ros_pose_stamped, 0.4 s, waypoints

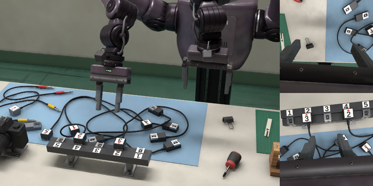R 626 -239 997, 50 2 -87, 4 -100 0, 46. L 511 26 1039, 0 0 -100, 0 -100 0, 110. Camera 1484 130 1633, -81 -25 -54, -28 96 -3
right_pose: {position: {x: 0.6260, y: -0.2391, z: 0.9972}, orientation: {x: -0.966, y: -0.019, z: -0.257, w: 0.006}}
right_gripper: {position: 0.0458}
left_pose: {position: {x: 0.5113, y: 0.0265, z: 1.0389}, orientation: {x: -1.000, y: 0.001, z: 0.000, w: 0.001}}
left_gripper: {position: 0.1100}

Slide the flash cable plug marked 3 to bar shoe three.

right_pose: {position: {x: 0.6665, y: -0.1865, z: 0.9873}, orientation: {x: -0.936, y: -0.025, z: -0.351, w: 0.009}}
left_pose: {position: {x: 0.5113, y: 0.0269, z: 1.0389}, orientation: {x: -1.000, y: 0.000, z: 0.000, w: 0.000}}
